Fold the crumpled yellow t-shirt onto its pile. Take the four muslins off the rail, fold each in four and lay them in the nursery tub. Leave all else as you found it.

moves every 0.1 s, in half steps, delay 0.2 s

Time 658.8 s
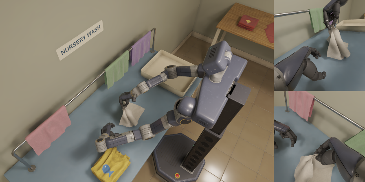C552 R478804450489597477405496531000t514539625i526548625m506545623r490543556l478542551e568770507 L463826411540587529533516407057t515489624i524417625m506417625r490460566l479461560e520793394

R504498501498500500500
hold
L504498503
hold
hold
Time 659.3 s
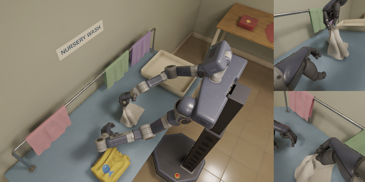C552 R479804450489596476405497531000t514539625i526548625m506545623r490543556l478542551e568770507 L464826411540587529533516407057t515489624i524417625m506417625r490460566l479461560e521793394

hold
hold
hold
hold
hold
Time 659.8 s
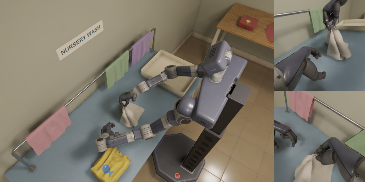C552 R479804450489596476405497531000t514539624i526548625m506545623r490543556l478542551e568770507 L464826411540587529533516407057t515489624i524417625m506417625r490460566l479461560e521793394

hold
hold
hold
hold
hold
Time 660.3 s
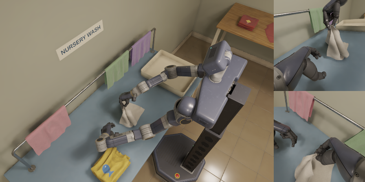C552 R479804450489596476405497531000t514539624i526548625m506545623r490543556l478542551e568770507 L464826411540587529533516407057t515489624i524417625m506417625r490460566l479461560e521793394

hold
hold
hold
hold
hold
